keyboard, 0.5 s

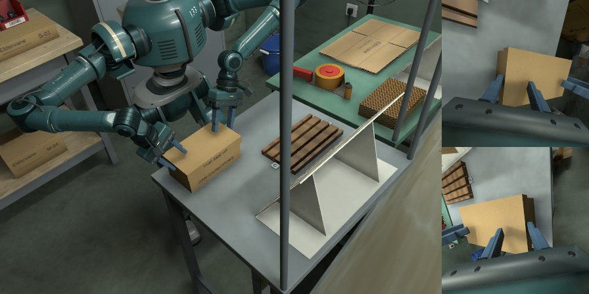R -217 789 799, 45 88 18, -60 44 -67, 50. L -81 787 925, -21 88 -42, -72 -43 -54, 51. Base. Camera 890, -7 69 72, 99 11 0

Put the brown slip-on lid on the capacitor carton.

R> a1 f14 k1 x1 L> f16 k1 x1
